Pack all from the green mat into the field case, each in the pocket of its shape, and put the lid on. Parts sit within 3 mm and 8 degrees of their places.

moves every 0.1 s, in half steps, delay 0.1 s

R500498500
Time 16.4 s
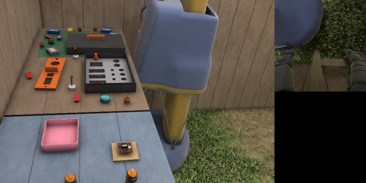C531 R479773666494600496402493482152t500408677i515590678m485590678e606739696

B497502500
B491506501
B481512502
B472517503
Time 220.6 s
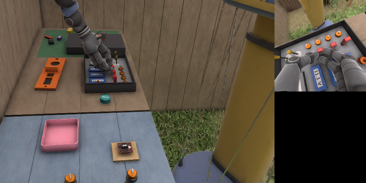C531 R479640527556583504478519404008t500483677i515519679m485507677e469503602

Rt500495500i500504500m500505500
Rt500495500i500504500m500512501
Ri500501499m500511501
hold
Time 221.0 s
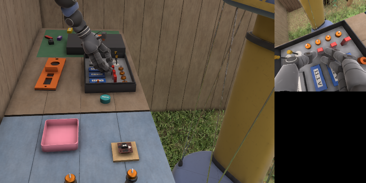C531 R479640527556583504478519404020t500478677i515523678m485518678e469503602

hold
R504494501m500502500
R504482501
R499466502
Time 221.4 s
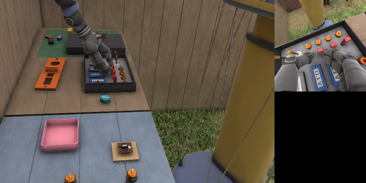C531 R479639527556583504478519404022t500477677i515522678m485521678e470503603

R485458516500504506500
R468458536498508512500
R448472566499514518500e527466575
R430486585499518523500e534468581
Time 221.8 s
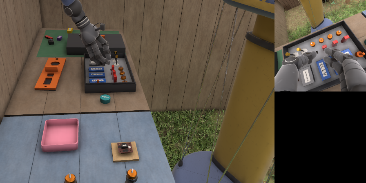C531 R472632535549587500471517406022t500477676i515522678m485522678e473496615

R421494593500518527500e539474583
R419494592501518530500e542478580
R422494591501518530500e545480577
R422496591503518530500e545484570
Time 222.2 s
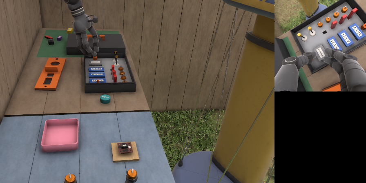C531 R454631555531595495456510411022t500477676i515522678m485522678e482491632

R421496593503518530500e543488564
R419496592505520531500e541490557
R419496592506520529500e536488547
R420498590508518530500
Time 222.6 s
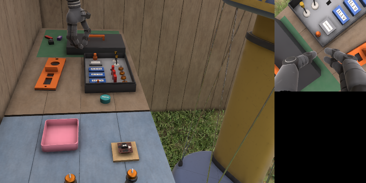C531 R436632575510599495442502418022t500477676i515522678m485522678e491488645

R420496590508518530500
R422498591510518530500
R419496592510518530500
R420498589510518530500
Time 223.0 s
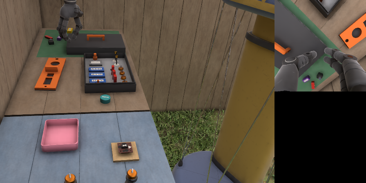C531 R418632595490600501432494426022t500477676i515522678m485522678e498487652

R420498590512520529500e506502506
R419498588514520529500e497498497
R419498588515518527500e495506494
R419500588515518527500e494516492
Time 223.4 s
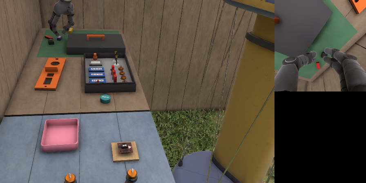C531 R400632615472595512424486436022t500477676i515522678m485522678e499487654

R420506589515518527500e483520480
R422512583515518526500e475522471
R435524568514514521500e469528463
R453534552512510516500
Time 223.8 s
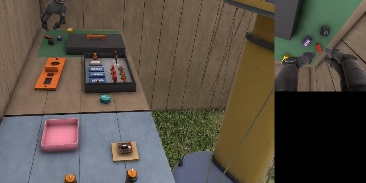C531 R383635633460588526420480444022t500477676i515522678m485522678e496490650

R473534527507506511500
R493530510504504507500
R502516499
hold
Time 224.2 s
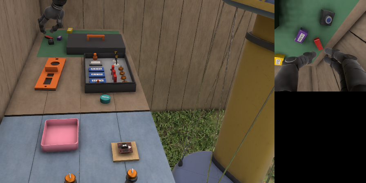C531 R379641638456585530419477446022t500477676i515522678m485522678e493494646

hold
R502498499
R502500499t500498500i500501500m500502500
R501510496500498500500
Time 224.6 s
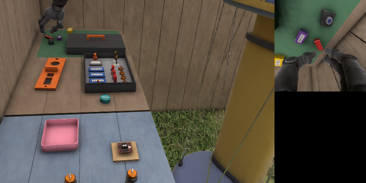C531 R379642637456585530419477446023t500477677i515522678m485522678e493494646

R501520496
R501524496
R502524499
R504514499
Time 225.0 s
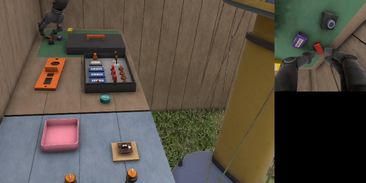C531 R379647637456585530419477445025t500476676i515523678m485524678e491497643

hold
Rt500497501
hold
Rt500501501i500496500m500496500
Rt500502501
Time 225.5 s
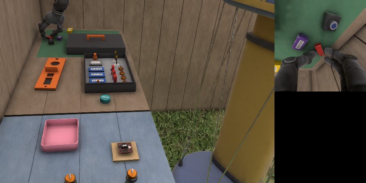C531 R379647637456585530419478445023t500477675i515523678m485524678e491498643

Rt500502501i500496500m500496500
Rt500503501i500496500m500496500
Rt500503500i500496500m500496500
Rt500504500i500496500m500496500
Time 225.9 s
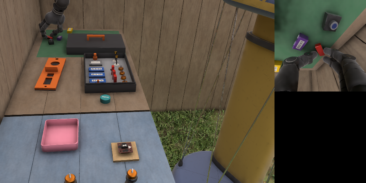C531 R379648637456585530419478445015t500481676i515518678m485519678e491498643

Rt500504500i500495500m500495500
Rt500498501i500501500
Ri500501500m500495500
Rm500495500
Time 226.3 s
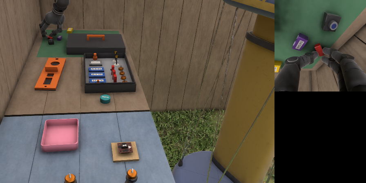C531 R379648637456585530419478445010t500482676i515517678m485514678e491498643

Rm500495500
Rm500495500
Rt500502500i500497499m500499499
Rt500505498i500495498m500499498
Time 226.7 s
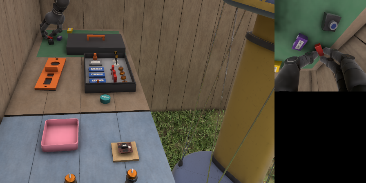C531 R379648637456585530419478445008t500482676i515517678m485508678e491498643

R502500499500498500500t500507498i500493498m500498498
R502496507500484500500
R504492516500468500500
R504492526500456500500i500493498m500498500e524488530
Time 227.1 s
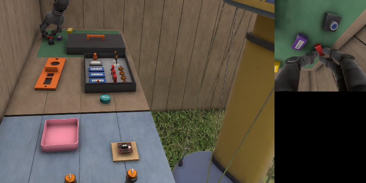C531 R379648638454585527424478439004t500485675i515517678m485506676e494497646

R504492526498450501500i500492498e526488531
R504492528498448501500e523492526
R503494530498446501500m500499500
R501494530498444499500t500505498i500492497
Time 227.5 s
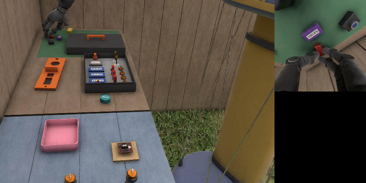C531 R378647643448585509450478417002t500486675i515515678m485505676e500493653

R503496530500444500500i500493498m500499500
R501496530499446502500
R503500530498448501500
R503502526498454499500t500502500m500499499
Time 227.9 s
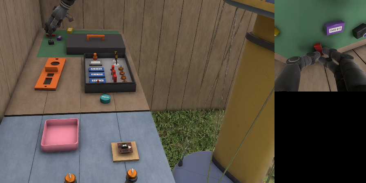C531 R378647649448585488486478404000t500490674i515513678m485504676e502494655

R502504520500464500500
R503504511500480500500i500494498
R505504506500492500500m500498500
Ri500492497
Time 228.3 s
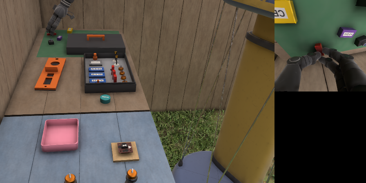C531 R378647652452585477507477403000t500491673i515515678m485505676e501496653

hold
Ri500494498
Ri500498499m500500499
Rt500499500i500501500m500501500
Rt500497500i500502500m500503500
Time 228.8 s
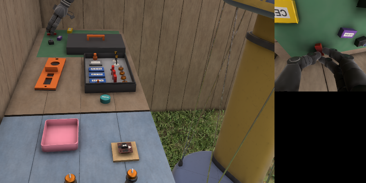C531 R378647652452585477507477403000t500492673i515516678m485505676e501497653

Rt500495501i500503500m500503500
Rt500493501i500503500m500504500
Rt500485504i500506500m500513501
Rt500482504m500513501
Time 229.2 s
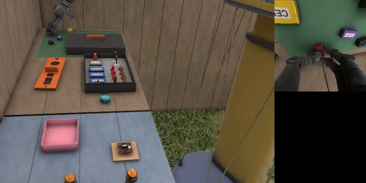C531 R378648652452585477507477403003t500489672i515520678m485508676e501497653

Rt500484504i500502500m500513502
Rt500491503m500506501
R502496501t500492504i500499500
R502484501
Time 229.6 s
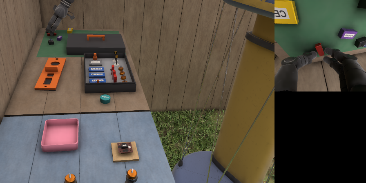C531 R378648652453585477507477403022t500478675i515523678m485522678e501497653

R504470501499500504500t500493503
R511458504493500515500t500498501
R520456508487502527500t500504499
R526470510484502537500
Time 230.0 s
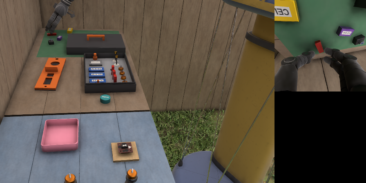C531 R379642653447581475509475403028t500472678i515522678m485522678e507493660

R527488508483500541500t500504499
R524502505483500536500
R518512503485500527500
R512514502493500517500
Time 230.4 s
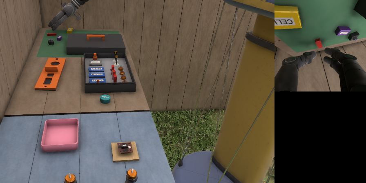C531 R383640654429562467515468407024t500476677i515522678m485522678e510499661

hold
R505496497499500504500
R504494499
hold
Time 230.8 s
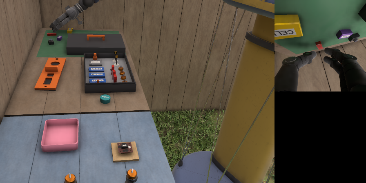C531 R384642654426558466517467407023t500476677i515522678m485522678e509501660

R502502499t500499500i500501500m500502500
R506512495499502502500
R506522495498504501500
R504526495
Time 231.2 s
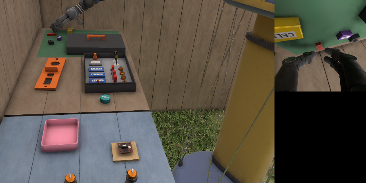C531 R385644654425557466516466407025t500475677i515523678m485523678e508504659

R503520497
hold
R505502497t500498500e487522481
Rt500497500
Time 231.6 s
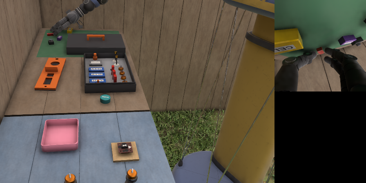C531 R384648654425556467516466407024t500477676i515523678m485524678e507507657

hold
Rt500496501
Rt500502501i500494500m500495500
hold
Rt500503501i500494500m500495500
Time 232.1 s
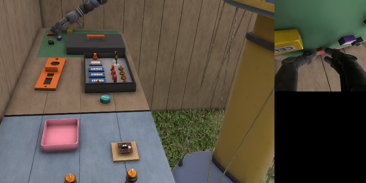C531 R384648654424556467516466407021t500478676i515521678m485522678e507507657

Rt500503501i500494500m500495500
Rt500503501i500494500m500495500
Rt500499500i500499499m500495500
Rm500495500
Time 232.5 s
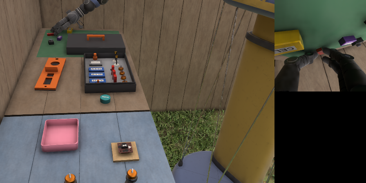C531 R385648654425557467516466407012t500482677i515516679m485516678e507507657

Ri500500499m500495500
Rm500495500
Rm500495500
Rt500501500i500498499m500499499
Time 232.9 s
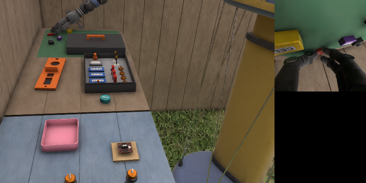C531 R384648654425557467516466407010t500481676i515517678m485510678e507507657

Rt500503499i500496498m500498498
Rt500506498i500494498m500497498
hold
R503490497i500494498
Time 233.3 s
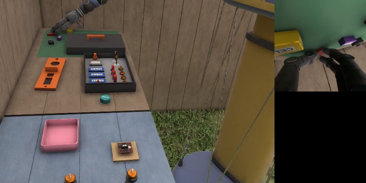C531 R384648654425557467516466407006t500483675i515516678m485507676e507507657

R503474497
R503448497t500503499
R509422492503500497500t500501500i500496499m500502501
R519408481504500493500
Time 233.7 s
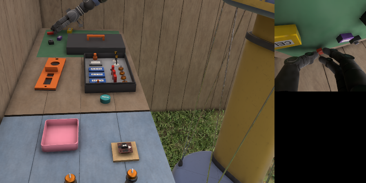C531 R385642653425557467515466407006t500483675i515516678m485506676e511498662

R531408461504502487500t500501500
R540414445506502481500t500502499
R554430427510502474500t500503499m500499500
R569450410512502468500t500504498i500495498m500499499
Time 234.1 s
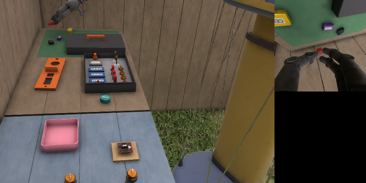C531 R392624645430566471510469405007t500482676i515516678m485507677e526481675

R577472400513504464500t500505498i500494498m500498499
R578488396514504460500t500505498m500498499
R576494396512504460500
R578496396512504460500i500493498
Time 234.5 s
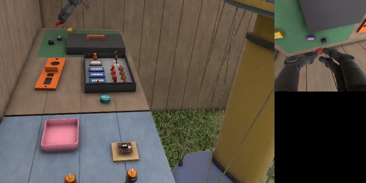C531 R408620624449583480500477403005t500483675i515516678m485506676e529477677

R580496397512504460500
R578496396512504460500
R578496396512506460500
R578498396512506460500
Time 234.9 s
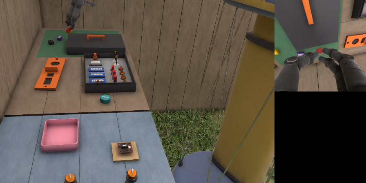C531 R425620603472596489492486401005t500483675i515516678m485505676e519481671

R578500396512506460500
R578500396512506460500
R578498396510506459500e409534415
R578498396510506459500
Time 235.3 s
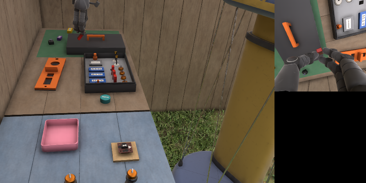C531 R441620582499600497485497401005t500483675i515516678m485505676e503488657

R574498403510506461500
R569502410509504463500e422528407
R569502410509504463500e428526407
R574504401508506461500e424522393
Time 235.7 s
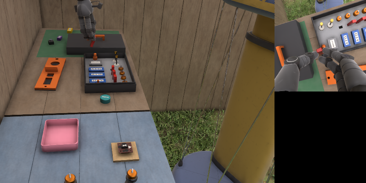C531 R457620563525597503483508402005t500483675i515516678m485505676e488493639

R579516399508506461500e423508382
R574526401507506463500e421492369
R562542421507504469500e435492378
R544554446505504478500e450506397
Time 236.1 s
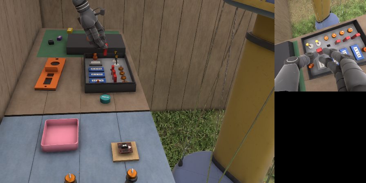C531 R473624543550587507483518403005t500483675i515516678m485505676e473492615

R525554472502504488500e474518435
R511542491e489522467
R506524500
R502508499500500500500t500503499
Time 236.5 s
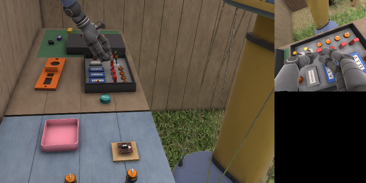C531 R477634538557582508482521404005t500483675i515516678m485505676e469495607

Rt500501500i500495498m500502501
Ri500496498m500503501
R502498499t500501500
R504500501500504500500
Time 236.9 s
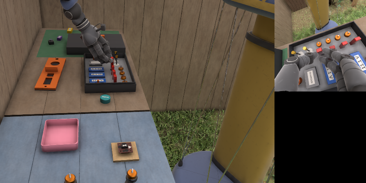C531 R477635537557582508483521404007t500482676i515515678m485507677e469495606

R503504503500510500500
R503506503500510500500
R504508501502506501500
R502508499
